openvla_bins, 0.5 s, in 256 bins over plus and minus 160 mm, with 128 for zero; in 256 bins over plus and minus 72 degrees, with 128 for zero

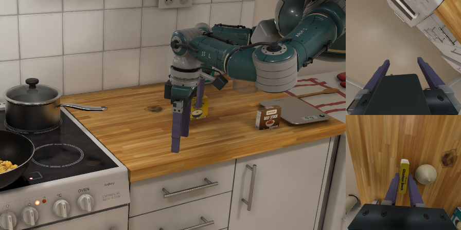R 76 -44 1882, -7 92 38, -53 -36 77, 23. L 17 55 1316, -6 92 38, 25 -36 90, 80. Camera 1657, 6 -92 -38

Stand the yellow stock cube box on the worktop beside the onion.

125 133 138 128 128 128 41 128 128 128 128 128 128 255
